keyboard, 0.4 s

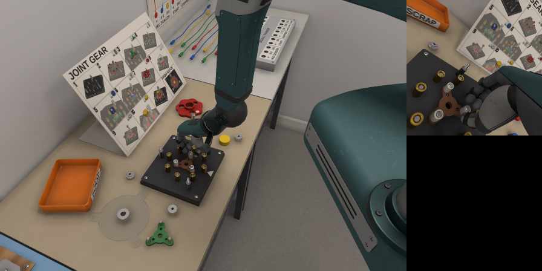R -31 673 592, 0 100 0, -78 0 63, 17, tips 15 31 124, 24 64 125, 6 63 125. Base. Camera 733, 0 72 70, 100 -1 0

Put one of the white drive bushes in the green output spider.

> a1 f9 z2
